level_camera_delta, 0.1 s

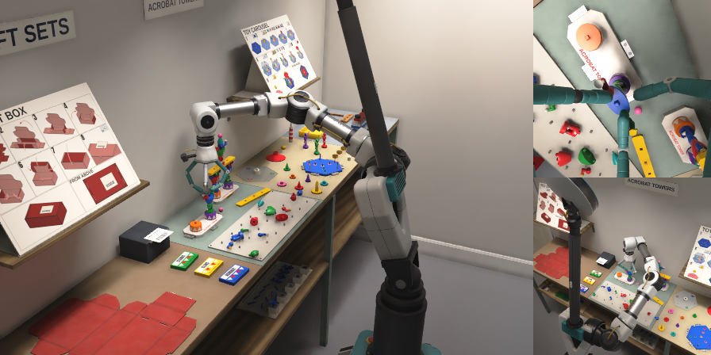R -206 923 1908, -1 100 -2, -6 2 100, 30, tips 0 -20 165, 19 11 168, -18 12 165. Camera 1002, 0 40 91, 100 0 0

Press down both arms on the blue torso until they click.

R501521504502500499507t500493508i500500500m494496509
